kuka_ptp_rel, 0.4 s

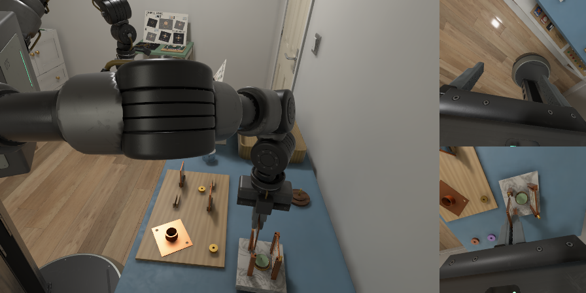R joints 109 39 -127 81 -67 18 -109, 585 -404 177, 0 0 -100, 86 -51 0, 3. L joints -38 140 22 129 -46 13 161, 413 365 232, 0 0 -100, 0 -100 0, 110. Torso joints 765. Base. Camera 307 -737 667, 36 74 -56, 92 -40 7

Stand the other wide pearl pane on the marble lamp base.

R: PTP_REL {A1 -1.93, A2 -0.03, A3 0.02, A4 -0.36, A5 1.42, A6 -1.12, A7 0.14}
R: GRIP(0.1)
L: PTP_REL {A1 0.02, A2 -0.07, A3 -0.04, A4 0.01, A5 -0.01, A6 -0.02, A7 -0.07}
